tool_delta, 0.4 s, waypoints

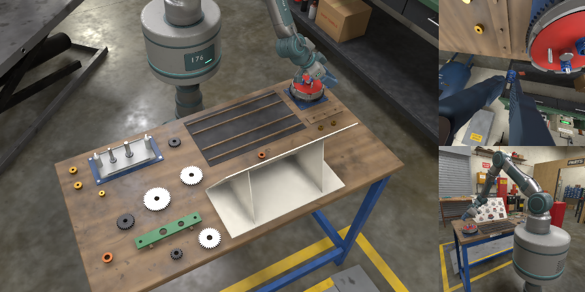R 398 961 1115, 70 70 13, -19 1 98, 15. Base. Camera 1084, -1 77 64, 100 1 0

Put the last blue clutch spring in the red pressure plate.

R517530483534500534486 B500500500
